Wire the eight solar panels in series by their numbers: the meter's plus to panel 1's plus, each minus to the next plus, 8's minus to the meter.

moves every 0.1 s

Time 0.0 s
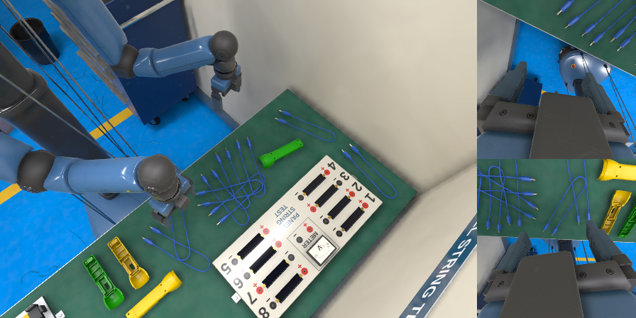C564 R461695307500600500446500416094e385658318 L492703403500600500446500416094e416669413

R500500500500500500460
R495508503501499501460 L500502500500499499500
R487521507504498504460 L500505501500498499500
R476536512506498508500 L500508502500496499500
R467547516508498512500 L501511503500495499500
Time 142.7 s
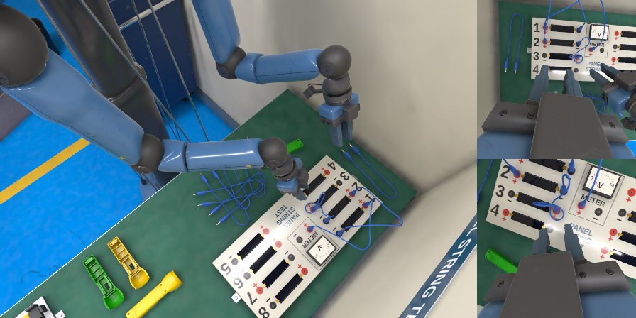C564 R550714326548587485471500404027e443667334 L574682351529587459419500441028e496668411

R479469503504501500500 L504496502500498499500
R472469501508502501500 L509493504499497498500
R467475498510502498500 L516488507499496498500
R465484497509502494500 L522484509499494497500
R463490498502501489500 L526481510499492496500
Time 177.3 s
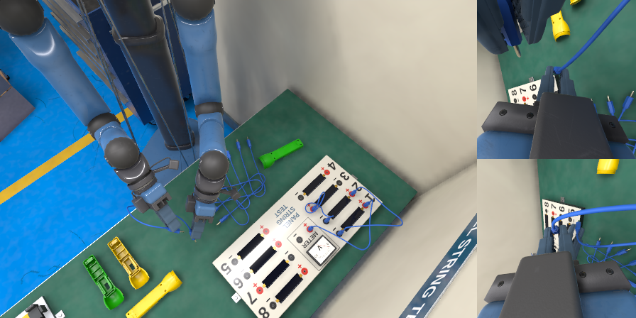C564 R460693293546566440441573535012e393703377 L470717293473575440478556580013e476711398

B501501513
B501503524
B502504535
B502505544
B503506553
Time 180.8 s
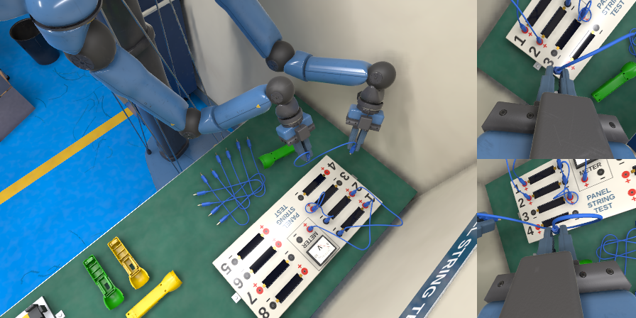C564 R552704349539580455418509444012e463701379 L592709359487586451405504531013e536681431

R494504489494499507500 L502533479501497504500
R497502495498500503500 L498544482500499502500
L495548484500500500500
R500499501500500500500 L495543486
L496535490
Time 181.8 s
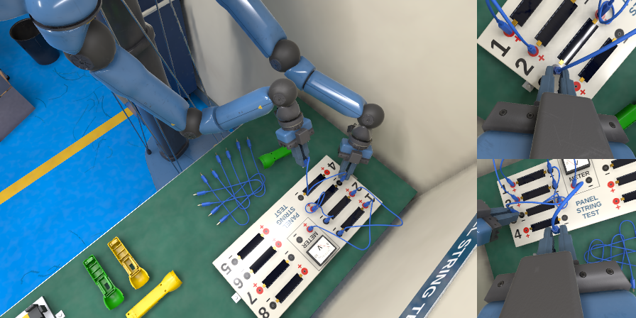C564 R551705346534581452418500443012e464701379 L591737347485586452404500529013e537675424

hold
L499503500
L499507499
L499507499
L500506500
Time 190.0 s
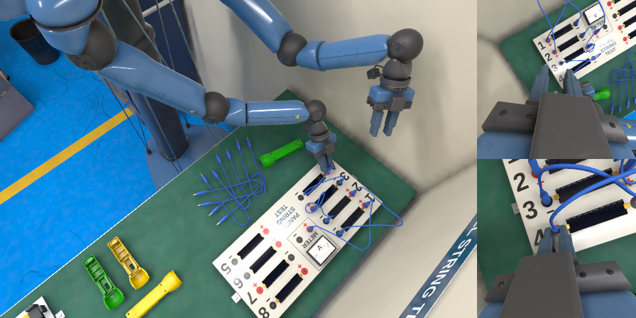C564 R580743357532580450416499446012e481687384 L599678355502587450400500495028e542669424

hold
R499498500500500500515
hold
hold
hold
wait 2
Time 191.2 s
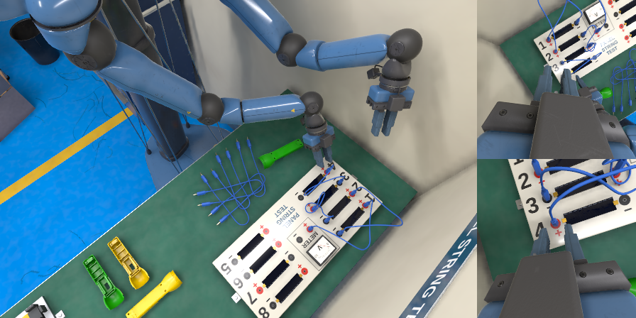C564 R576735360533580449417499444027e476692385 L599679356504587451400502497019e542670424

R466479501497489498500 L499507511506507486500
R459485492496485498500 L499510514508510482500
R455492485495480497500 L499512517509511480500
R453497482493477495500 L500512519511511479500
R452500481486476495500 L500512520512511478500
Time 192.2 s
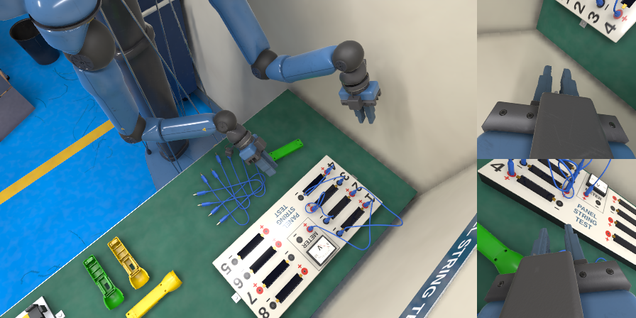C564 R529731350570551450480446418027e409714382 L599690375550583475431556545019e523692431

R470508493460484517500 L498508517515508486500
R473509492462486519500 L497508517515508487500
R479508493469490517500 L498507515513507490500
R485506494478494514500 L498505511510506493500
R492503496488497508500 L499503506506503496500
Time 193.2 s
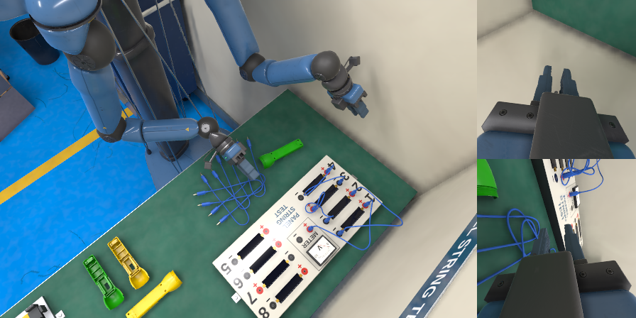C564 R515735346569537438521408469027e395712381 L598694383566574487452554569019e514699435

R500490500e500490500 L500490501e500491501
R500484500e500484500 L500484500e500484501
R500479500e500480500 L500479500e500480500
R500474500e500479500 L499474500e501478499
R500475500e500480500 L499475500e501478499
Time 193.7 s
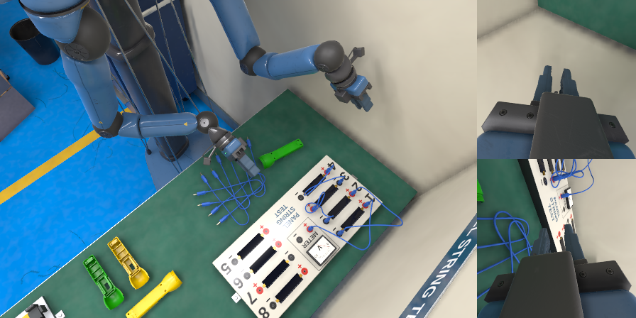C564 R516727346569537438521408468027e395703381 L598686384566574487452554569019e514690435

R500477500e500480500 L500477500e501479499
R500480500e500480500 L500480500e500480500
R500481500e500480500 L500481500e500480500
R500480501e500480500 L500480500e500480500
R500479501e500480500 L500479500e500480500
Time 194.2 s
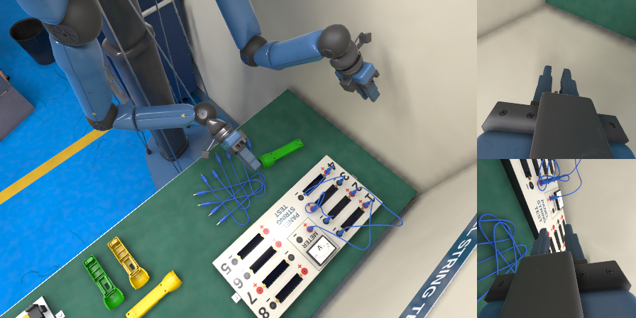C564 R516714346569537438521408468027e395692381 L598673384565574487452554569019e514679435

R500480500e500480500 L500480500e500480500
R500481500e500480500 L500480500e500480501
R499480500e500480500 L500480500e500480501
R500480500e500480500 L500480500e500480501
R500480500e500480500 L500480500e500480500
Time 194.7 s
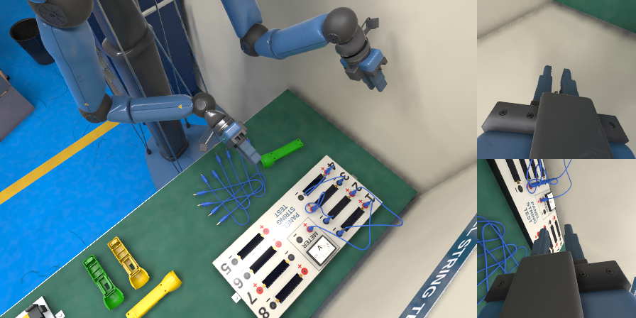C564 R516703346569537438521408468027e395681381 L598662384565574487452554569019e514668435

R500480500e500480500 L500480500e500480501
R499483500e500480500 L500483500e498481502
R500489500e500483500 L499489500e497485503
hold
R500499500
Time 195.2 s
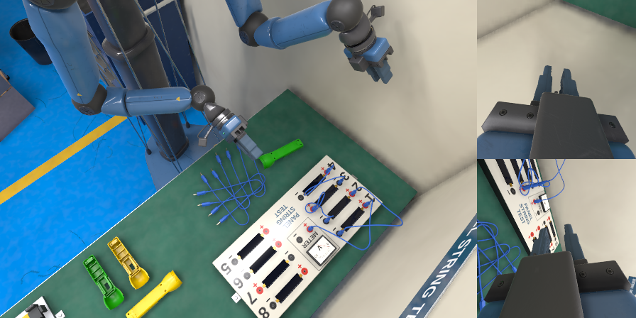C564 R516695346569537438521408468027e395672381 L597654383566574487452554569019e513659435

hold
hold
hold
L500499501
B499496498
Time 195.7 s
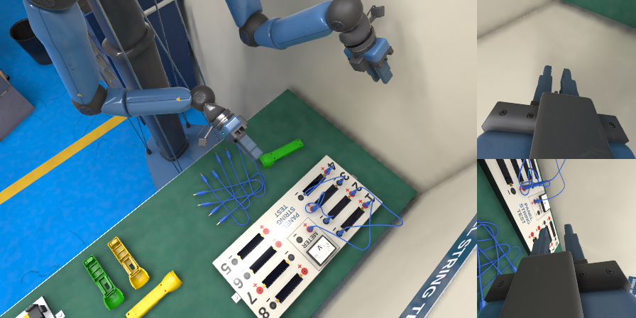C564 R515695346569537438521408468027e395672381 L597655384565574487452554569019e514660435

B497488495
B495480491
B493473487
B491466484
B489460482
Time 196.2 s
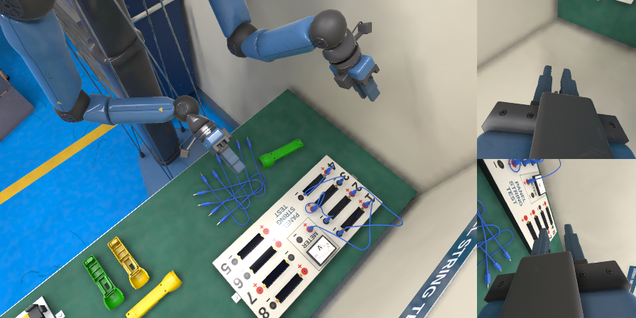C564 R500695333566537435520408467027e384672375 L584655367565575484455554571019e504660424

B488457480
B487454478
L500499501 B486452477
B486452477
B487453478
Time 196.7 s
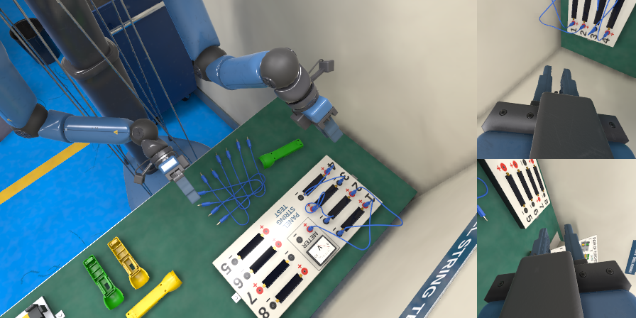C564 R470695310560537429517408466027e358672363 L556655337563574479461554575019e482660402

B488455479
B488458480
B489463482
B491469485
B494475489
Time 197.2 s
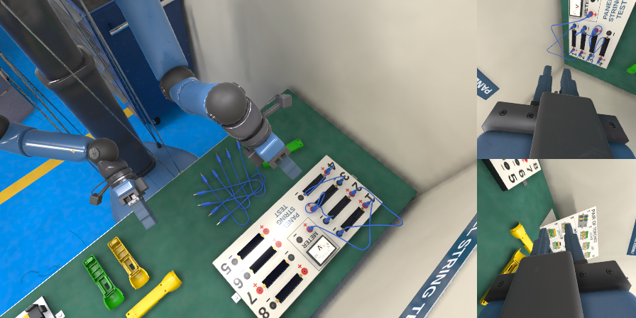C564 R443695294555537425514408465027e334672354 L531654315562574475467554577019e461660384

B496483492
B498491495
hold
hold
hold
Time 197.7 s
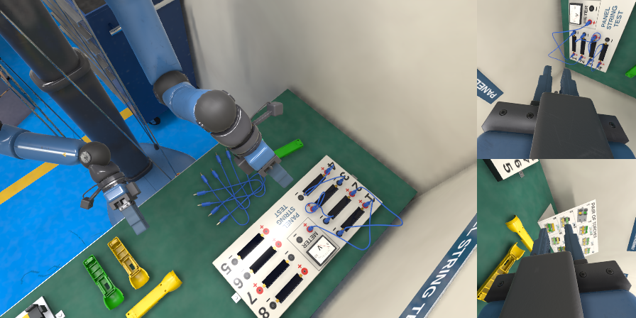C564 R440695292554537425514408465027e329672352 L528654311561574474468554578019e457660380

hold
hold
hold
hold
hold
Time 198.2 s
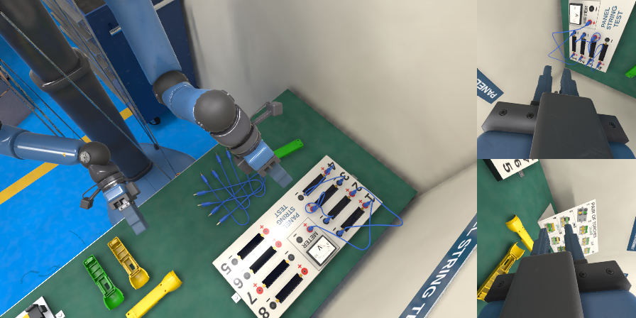C564 R439695292554537425514408465027e329672352 L527654311561574474468554578019e457660380

hold
R497505502496498507500 L501516507504503500500
R492512503492495514500 L500533512509506501500
R488519504489492520500 L498549518513509501500
R486522505486490525500 L498559523515512502500
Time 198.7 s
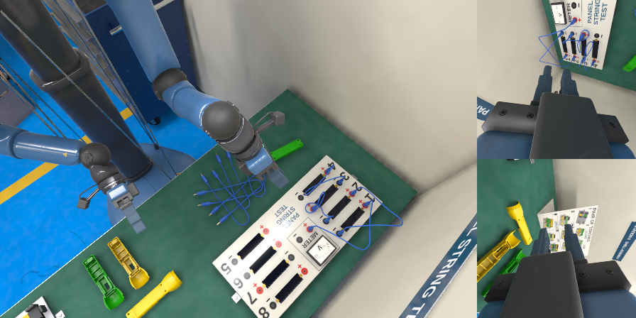C564 R436702293552540424539410479027e327671352 L527671318558579479476541588019e454663385

R485523505485489527500 L498564526515514502500
R484524505486488527500 L498564526515514502500
R484525505486488528500 L497564527514514503500
R485524505486487527500 L496563527512513503500
R484524506486487527500 L494563527511513503500
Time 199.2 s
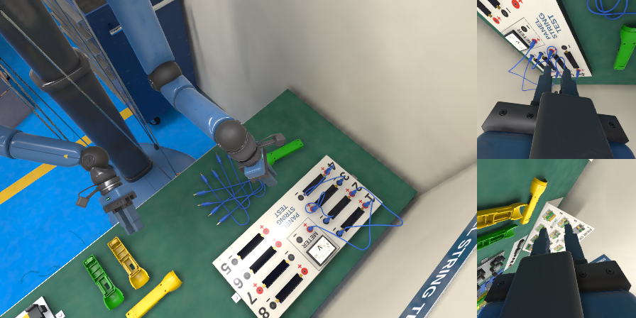C564 R427715296547545424580442515027e323670352 L526707332549586486500516599019e447670399

R483524506486487527500 L493562528510514503500
R484524505486486528500 L493561530509514503500
R485523505487486527500 L492560529508513503500
R487519505490488523500 L492550525506511502500
R489515503492490518500 L493538520504509502500
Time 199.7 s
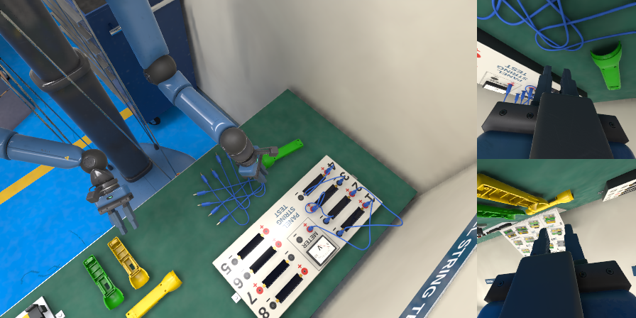C564 R419727299543549424589491545027e320669351 L522738347542590489523501597019e442673409

R493510502495494511500 L496523513502505501500
R496505501497497506500 L498512506501502500500
L499504502501501500500
hold
L500499500
hold
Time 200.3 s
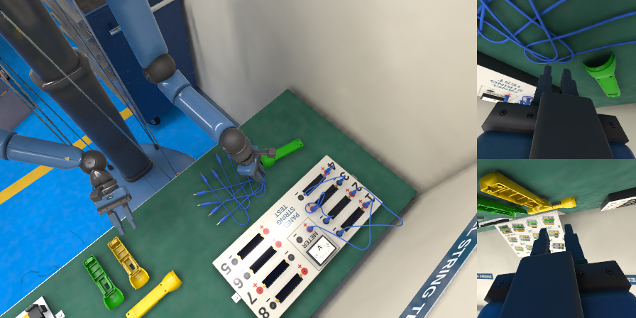C564 R418729299542550424587500549027e319669351 L521743350541591489527500596019e441673410

L500501500
L498507499
L496514498499500500500
L497515498
L499513499
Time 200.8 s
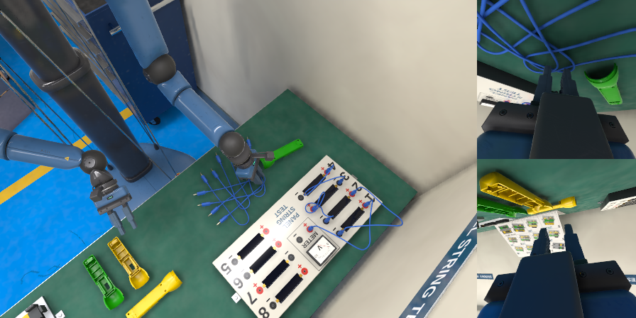C564 R418729299542550424587500549027e319669351 L520749349541591488527501596019e441673410

L500508500
L500504500
L500502500
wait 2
L500499500500500500482
hold
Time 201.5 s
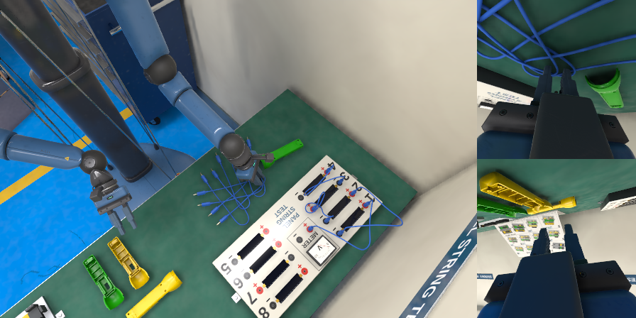C564 R418729299542550424587500549027e319669351 L520751349541591488527501596019e442673409

hold
hold
hold
hold
hold
hold
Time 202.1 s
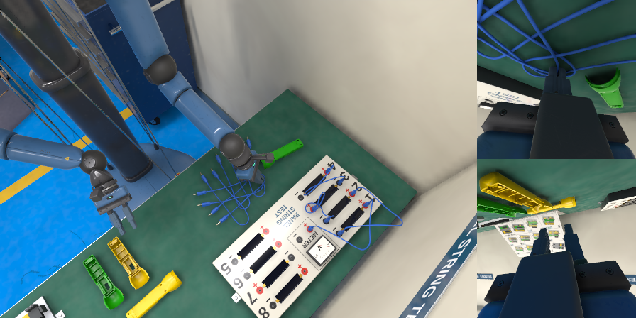C564 R418729299542550424587500549027e319669351 L520751349541591488527501596003e442673409

L502495501
L505490502
L509485502
L511480503
L510478502
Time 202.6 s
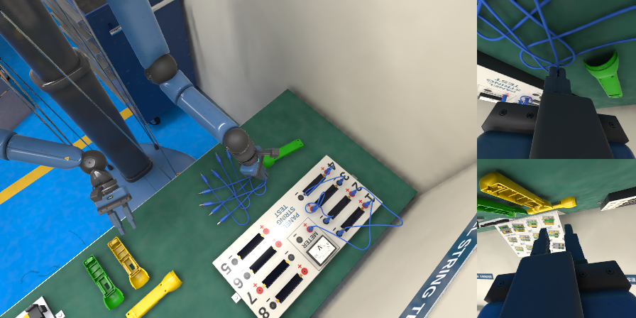C564 R418729299542550424587500549027e319669351 L524743350541591488527501596003e442673409

L508477502
L506475502
L503474501
L501473500
L501472500
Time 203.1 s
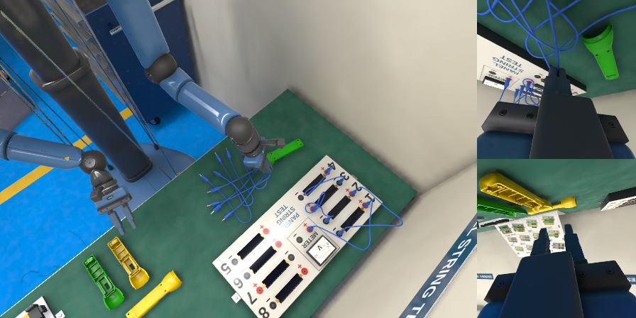C564 R418729299542550424587500549027e319669351 L526729351541591488527501596003e442673410

L500472500
L500473500
L500477500
L500482500
L500489500
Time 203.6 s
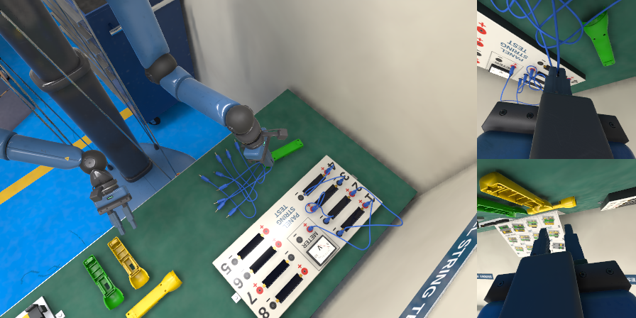C564 R418729299542550424587500549027e319669351 L526717351541591488527501596003e442673410

L500494500
hold
hold
hold
hold
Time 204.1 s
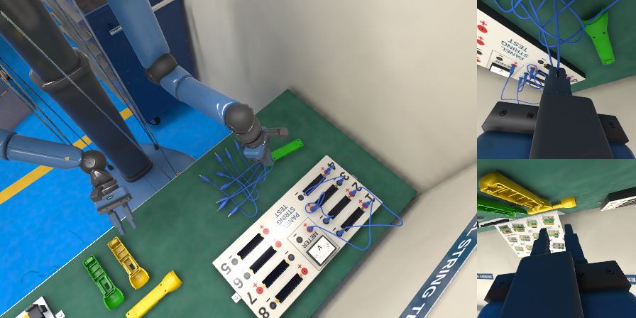C564 R418729299542550424587500549027e319669351 L526716351541591488527501596003e443673410

hold
hold
L497494499500500499500
L494487497499500498500
L490480496498500497500
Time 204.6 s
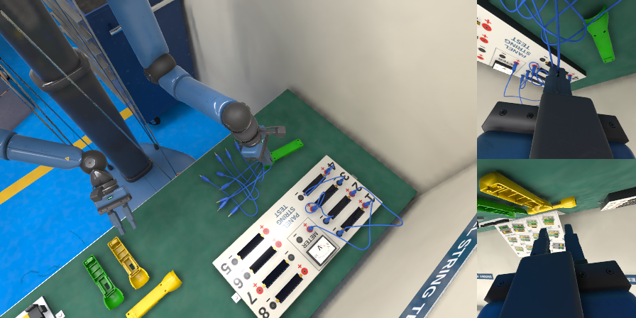C564 R418729299542550424587500549027e319669351 L524712350542590487527501596003e442673410

L488476496498500497500
L487474495498500497500
L487474494498500496500
L488475494497500496500
L488475495497500496500
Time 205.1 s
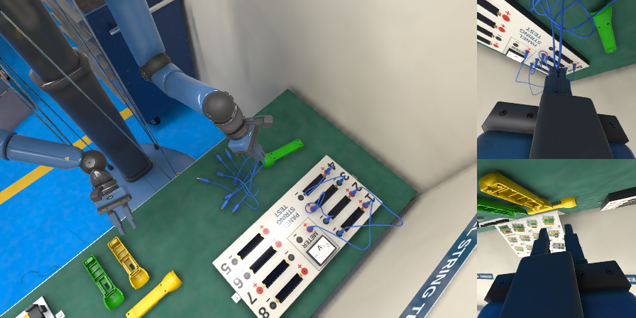C564 R418729299542550424587500549027e319669351 L518699347548586483527503596003e438674412

L488474495497500496500
L488474495497500496500
L489473495497500496500
L490473495497500495500
L491473495496500495500
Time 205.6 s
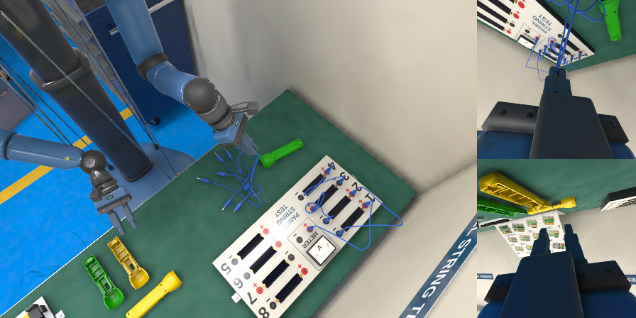C564 R418729299542550424587500549027e319669351 L511683344556580478527507596003e435674413

L490473494496500495500
L490473495496500495500
L490473495496500495500
L492477496497500496500
L494483496498500497500
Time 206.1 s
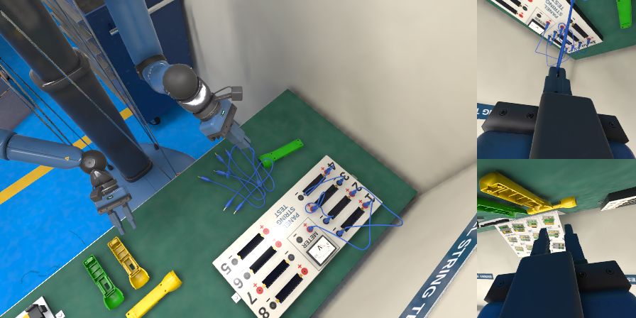C564 R418729299542550424587500549027e319669351 L506669342563573473528511595003e435674412

L496489498498500498500
L498494499
hold
hold
hold
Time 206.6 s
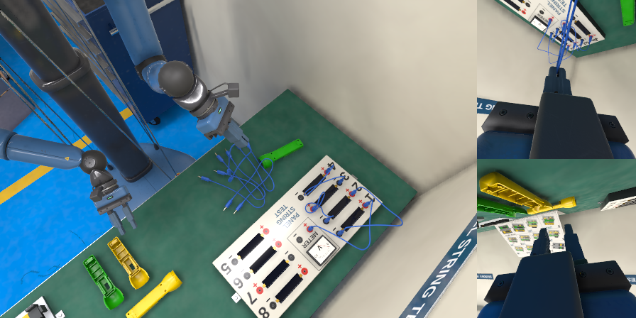C564 R418729299542550424587500549027e319669351 L505667341563572472528512595003e435674412

hold
hold
hold
hold
hold
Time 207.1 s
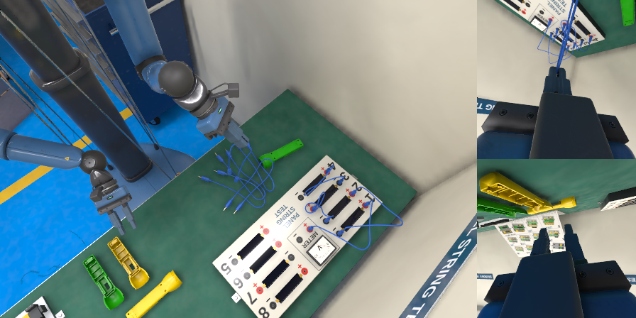C564 R418729299542550424587500549027e319669351 L505667341563572472528512595003e435674412

hold
hold
hold
hold
hold
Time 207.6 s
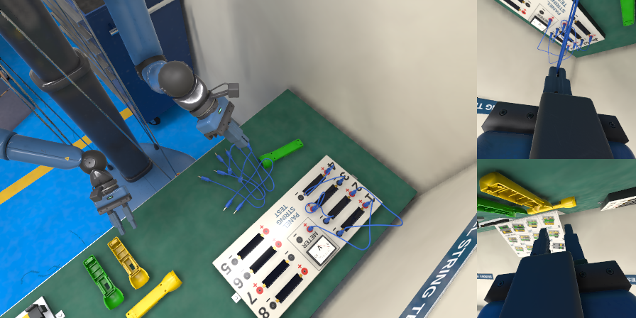C564 R418729299542550424587500549027e319669351 L505667341563572472528512595003e435674412

hold
hold
hold
hold
hold
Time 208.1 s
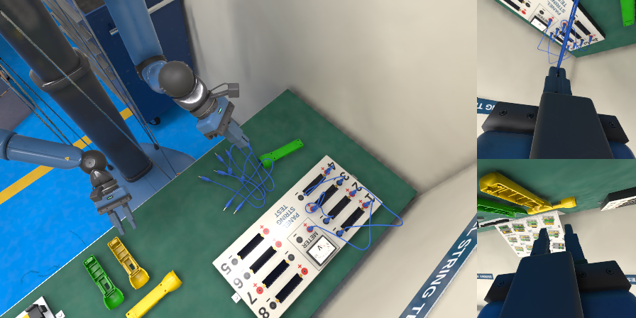C564 R418729299542550424587500549027e319669351 L505667341563572472528512595003e435674412

hold
hold
hold
hold
hold
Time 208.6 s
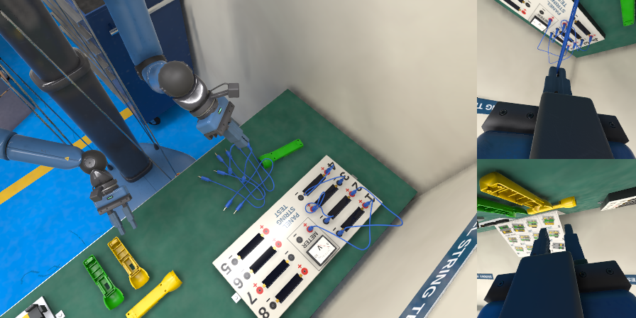C564 R418729299542550424587500549027e319669351 L505667341563572472528512595003e435674412

hold
hold
hold
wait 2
L499500498499499500500
L497500495498497501500
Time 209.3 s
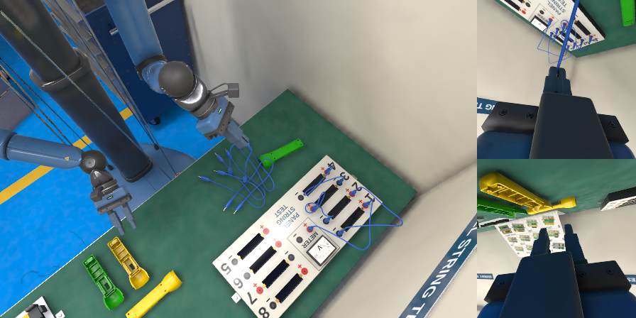C564 R418729299542550424587500549027e319669351 L505667341564572472528513595003e435674412

R499499499 L495501492496496503500
R498499498 L494502489494494505500
R498499498 L491503485492492506500
R498498498 L488503480489489508500
R497497497 L484504474487485511500
